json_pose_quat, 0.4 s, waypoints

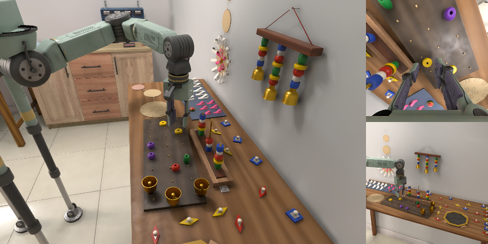R 685 -113 62, 0 0 -100, -82 57 0, 36. Base. Camera 564 -737 468, 18 82 -54, 98 -21 1
{"arm": {"position": [0.685, -0.113, 0.062], "rotation": [0.001, -0.465, 0.885, -0.001], "gripper": 0.036}, "base": [0.000, 0.000, 0.000]}

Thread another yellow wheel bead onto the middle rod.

{"arm": {"position": [0.685, -0.111, 0.029], "rotation": [0.002, -0.473, 0.881, 0.000]}}
